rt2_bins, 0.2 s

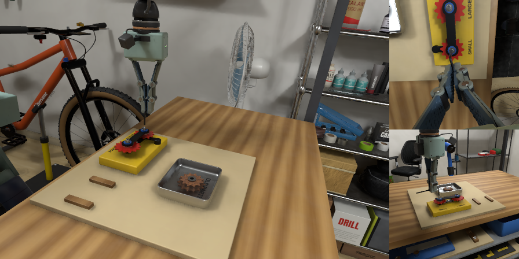R 507 201 124, 6 -1 -100, -98 -21 -5, 2. Base. Camera 825 -412 372, -26 88 -41, 94 33 10

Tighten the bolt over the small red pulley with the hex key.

0 128 127 124 128 129 129 255 128 128 128
